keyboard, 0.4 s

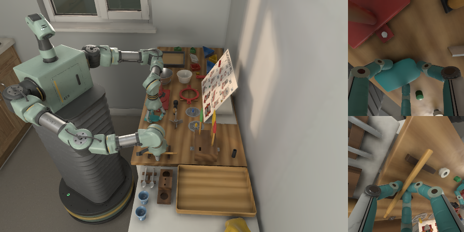R -79 924 748, 3 92 39, 3 -39 92, 7, tips 0 -15 146, 7 6 145, -7 6 145. L -118 941 1020, 1 100 0, 99 -1 -14, 53, tips 0 32 146, 32 -19 146, -31 -18 146. Base. Camera 959, 0 67 74, 100 0 0

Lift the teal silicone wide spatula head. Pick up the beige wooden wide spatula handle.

R> r27 s8 i7 q6 l10 x7 L> d8 r51 s38 k4 e1 l12 x15 middle 0 -1 1
